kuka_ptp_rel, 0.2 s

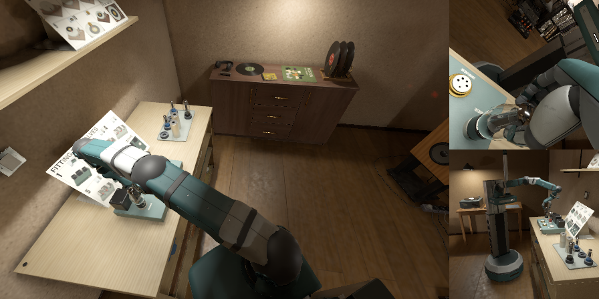R joints -38 71 40 107 166, 508 341 1015, -11 10 -99, -65 -76 -1, 30, tips 15 24 124, 21 68 125, 4 68 125. Torso joints 755. Base. Camera 10 141 1705, 61 -26 -75, -39 -92 0

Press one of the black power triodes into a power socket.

PTP_REL {A1 0.03, A2 0.14, A3 0.25, A4 -0.40, A5 -0.03}
GRIP(15.0)
